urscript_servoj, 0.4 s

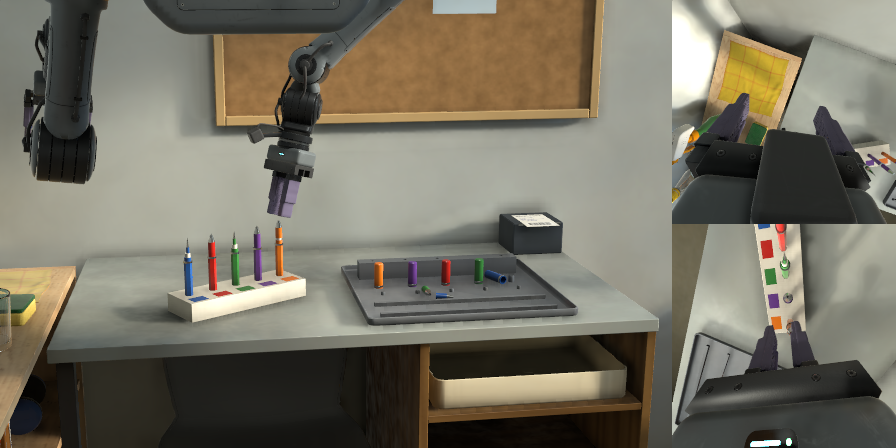R joints 85 18 -130 94 -38 5 -140, 391 -60 175, -15 23 -96, 82 57 1, 23. L joints -2 8 9 122 4 -96 -2, 466 368 326, 40 19 -90, 17 -98 -13, 94. Torso joints 695. Base. Camera -1459 81 579, 96 -13 -23, -14 -99 0
servoj([1.4868, 0.3184, -2.2709, 1.6469, -0.6615, 0.0820, -2.4435]) # right
rq_move(194) # right
servoj([-0.0338, 0.1422, 0.1540, 2.1327, 0.0656, -1.6827, -0.0350]) # left
rq_move(0) # left
set_torso([0.695])
set_base([0.000, 0.000, 0.0000])

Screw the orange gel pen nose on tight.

servoj([1.4823, 0.1126, -2.3378, 1.5801, -0.7828, -0.0779, -2.6766]) # right
servoj([-0.0403, 0.1391, 0.1543, 2.1255, 0.0660, -1.6687, -0.0359]) # left
set_torso([0.700])
